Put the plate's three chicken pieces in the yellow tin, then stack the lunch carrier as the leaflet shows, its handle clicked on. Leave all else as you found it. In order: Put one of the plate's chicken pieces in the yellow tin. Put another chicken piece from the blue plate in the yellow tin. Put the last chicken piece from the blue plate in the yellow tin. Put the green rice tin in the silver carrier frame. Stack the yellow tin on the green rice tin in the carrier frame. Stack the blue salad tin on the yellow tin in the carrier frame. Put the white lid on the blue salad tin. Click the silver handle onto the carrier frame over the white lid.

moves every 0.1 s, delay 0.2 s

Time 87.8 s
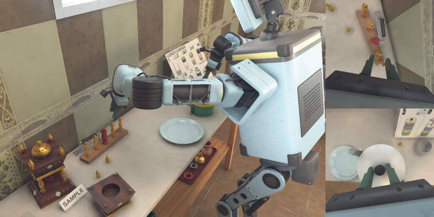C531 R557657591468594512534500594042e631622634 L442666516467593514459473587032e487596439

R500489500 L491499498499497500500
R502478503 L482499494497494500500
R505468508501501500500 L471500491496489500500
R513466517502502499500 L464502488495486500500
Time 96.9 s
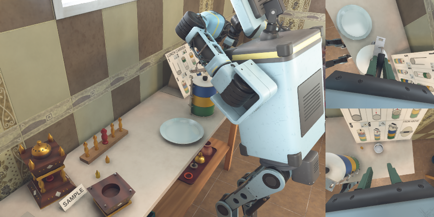C531 R587638634477593527545486588042e671610637 L553636589464593501463485592017e527569528

hold
L500500500
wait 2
L499504500
L498508499
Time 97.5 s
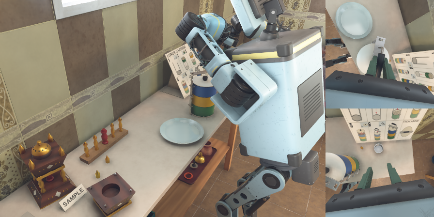C531 R587638634477593527545486588042e671610637 L553638589464593501463485592017e527570529

L499510499
L500510500
L500510500
L500508500
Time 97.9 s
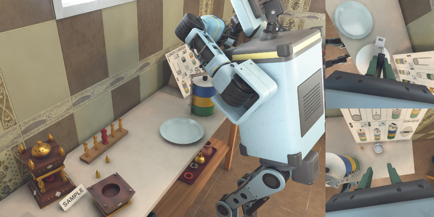C531 R587638634477593527545486588042e671610637 L553642589464593501463485592017e526572530

hold
hold
L501504499
L501507500
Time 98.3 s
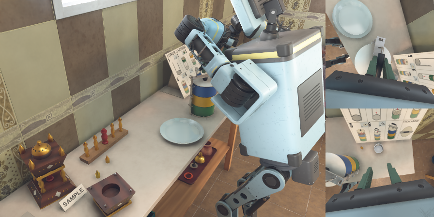C531 R587638634477593527545486588042e671610637 L552644589464593501463484592017e526573530

L501510500
L500514500
L500517500
L500520500
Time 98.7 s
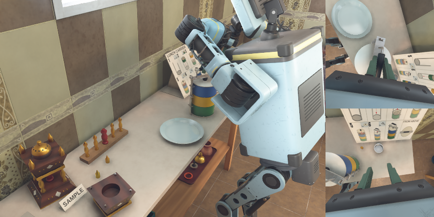C531 R587638633477593527545485588042e671610636 L553645589463593502463483591017e526573530

L501520500
hold
hold
hold
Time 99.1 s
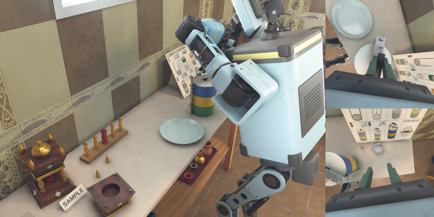C531 R587638633477593527545485588042e671610636 L552645589463593502463483591017e526573530

L501514500
L501508500
L501502500
L501497500
L501496500
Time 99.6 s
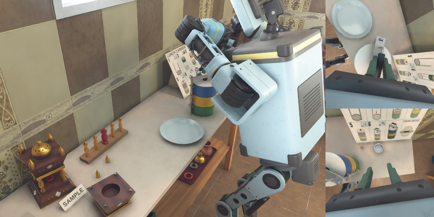C531 R587638634477593527545486588042e671611637 L552645589463593502463483591017e526573530

hold
hold
hold
L501497500499500499528
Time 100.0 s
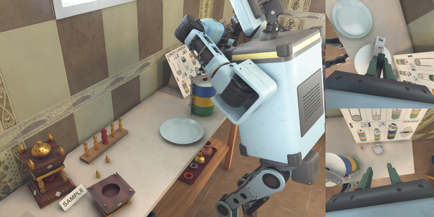C531 R587638634477593527545486588042e671610637 L552645589463593502463484592017e526573530

hold
L501490498
L501485497
L502473496
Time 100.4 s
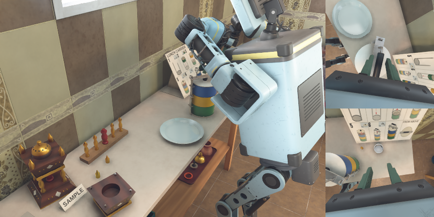C531 R587638634477593527545486588042e671610637 L553643589464593501463484592041e526573530

L501464492
L495462483
L487465474
L479471465
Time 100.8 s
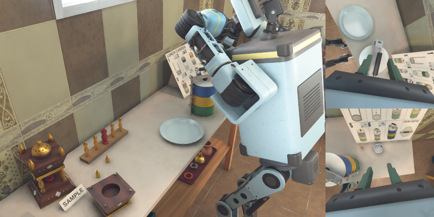C531 R587638634477593527545486588042e671610637 L552628585464593501463485592045e525565524

L474479460
L472489460e473489461
L474497463
L481502472
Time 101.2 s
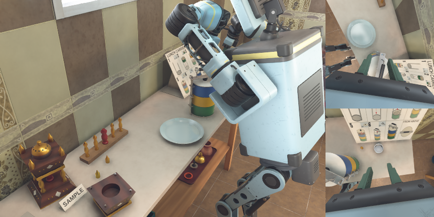C531 R587638634477593527545486588042e671611637 L542618568464593501463484592045e514558508

L488503483499500500500
L494502492
hold
hold
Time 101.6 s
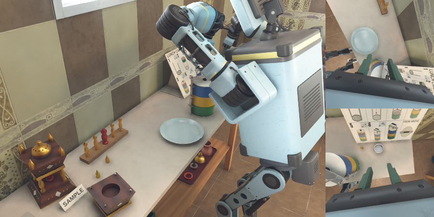C531 R587638634477593527545486588042e671611637 L536619559464593501463485592045e508558500

hold
hold
hold
hold
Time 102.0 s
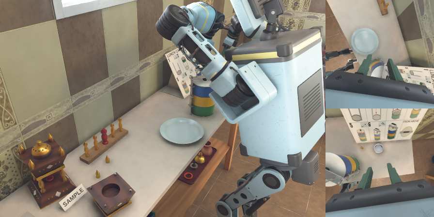C531 R587638634477593527545486588042e671611637 L536619559464593501463485592045e508558499

hold
hold
hold
hold
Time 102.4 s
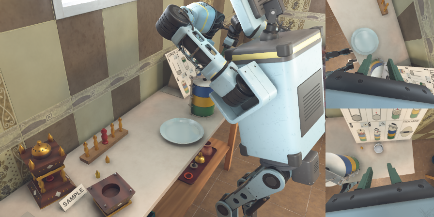C531 R587638634477593527545486588042e671611637 L536619559464593501463485592045e508558499

hold
hold
hold
hold
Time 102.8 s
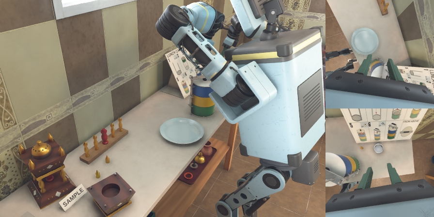C531 R587638634477593527545486588042e671611637 L536619559464593501463485592045e508558499

done
